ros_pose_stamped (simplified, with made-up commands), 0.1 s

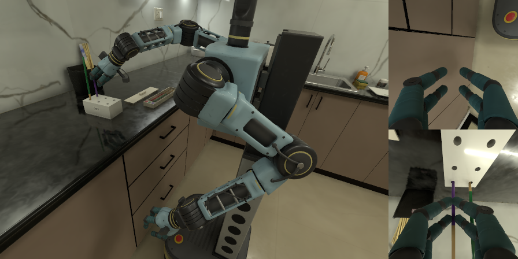R 604 45 996, 69 13 -71, -19 98 0, 0, tips 19 -7 131, 19 5 131, -19 10 131, -19 -9 131. L 166 299 629, 64 -1 -77, -77 0 -64, 20, tips 19 18 131, 19 -18 131, -19 -18 131, -19 18 131. Base. Camera -65 611 1283, 29 -79 -53, -91 -40 9
right_pose: {position: {x: 0.6041, y: 0.0446, z: 0.9964}, orientation: {x: -0.087, y: 0.920, z: 0.036, w: 0.381}}
right_gripper: {position: 0.0000}
right_thumb: {thumb_x: 0.0186, thumb_y: -0.0075, thumb_z: 0.1305}
right_index: {index_x: 0.0186, index_y: 0.0054, index_z: 0.1307}
right_middle: {middle_x: -0.0186, middle_y: 0.0095, middle_z: 0.1309}
right_ring: {ring_x: -0.0186, ring_y: -0.0094, ring_z: 0.1310}
left_pose: {position: {x: 0.1664, y: 0.2989, z: 0.6285}, orientation: {x: -0.664, y: 0.665, z: -0.244, w: 0.237}}
left_gripper: {position: 0.0200}
left_thumb: {thumb_x: 0.0186, thumb_y: 0.0182, thumb_z: 0.1314}
left_index: {index_x: 0.0186, index_y: -0.0180, index_z: 0.1310}
left_middle: {middle_x: -0.0186, middle_y: -0.0180, middle_z: 0.1310}
left_ring: {ring_x: -0.0186, ring_y: 0.0184, ring_z: 0.1313}
base: {forward: 0.0000, left: 0.0000, turn_left: 0.000}

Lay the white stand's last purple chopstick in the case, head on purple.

right_pose: {position: {x: 0.6042, y: 0.0442, z: 1.0279}, orientation: {x: -0.087, y: 0.920, z: 0.036, w: 0.381}}
right_thumb: {thumb_x: 0.0186, thumb_y: -0.0047, thumb_z: 0.1295}
right_index: {index_x: 0.0186, index_y: 0.0015, index_z: 0.1289}
right_middle: {middle_x: -0.0186, middle_y: 0.0049, middle_z: 0.1289}
right_ring: {ring_x: -0.0186, ring_y: -0.0047, ring_z: 0.1290}
left_pose: {position: {x: 0.1663, y: 0.2989, z: 0.6285}, orientation: {x: -0.664, y: 0.666, z: -0.243, w: 0.238}}
left_gripper: {position: 0.0205}
left_thumb: {thumb_x: 0.0186, thumb_y: 0.0184, thumb_z: 0.1314}
left_index: {index_x: 0.0186, index_y: -0.0184, index_z: 0.1306}
left_middle: {middle_x: -0.0186, middle_y: -0.0184, middle_z: 0.1305}
left_ring: {ring_x: -0.0186, ring_y: 0.0181, ring_z: 0.1314}
base: {forward: 0.0000, left: 0.0001, turn_left: 0.000}
